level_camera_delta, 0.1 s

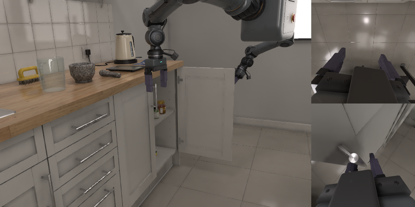R 524 427 1929, -65 72 -24, -34 0 94, 36. L -4 251 1139, 0 100 0, 59 0 81, 94. Base. Camera 1004, -1 28 96, 100 4 0

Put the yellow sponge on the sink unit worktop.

R506499502 L500500500 B500500500
